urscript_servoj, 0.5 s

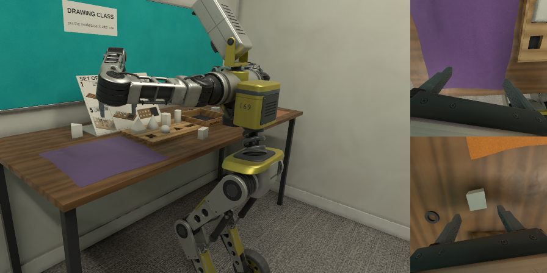R joints 100 59 -109 52 100 -83 74, 507 -527 76, 3 0 -100, -99 -14 -3, 78. L joints 109 80 -90 120 102 -104 25, 339 340 173, 0 0 -100, -29 -96 0, 110. Torso joints 331. Base. Camera -569 989 437, 57 -76 -31, -79 -61 5
servoj([1.7397, 1.0280, -1.8965, 0.9117, 1.7512, -1.4514, 1.2927]) # right
rq_move(74) # right
servoj([1.9012, 1.3915, -1.5781, 2.0982, 1.7849, -1.8143, 0.4339]) # left
rq_move(0) # left
set_torso([0.331])
set_base([0.000, 0.000, 0.0000])

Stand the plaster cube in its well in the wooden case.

servoj([1.7024, 0.9524, -1.8854, 0.7139, 1.7727, -1.4882, 1.2633]) # right
servoj([1.9012, 1.3912, -1.5779, 2.0973, 1.7852, -1.8150, 0.4338]) # left
